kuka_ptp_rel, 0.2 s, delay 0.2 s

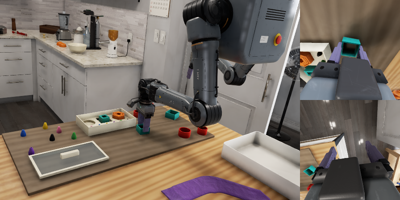R joints 22 3 20 89 -22 -99 1, 567 -378 184, 20 -5 -98, 0 -100 5, 94. L joints -21 1 -3 114 0 -93 -98, 308 230 43, 0 0 -100, -98 19 0, 49. Torso joints 621. Base. Camera -602 975 608, 72 -61 -34, -61 -78 11

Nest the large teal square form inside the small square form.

L: PTP_REL {A1 0.16, A2 -0.09, A3 0.06, A4 4.14, A5 -0.26, A6 -4.30, A7 0.17}
L: GRIP(44.3)
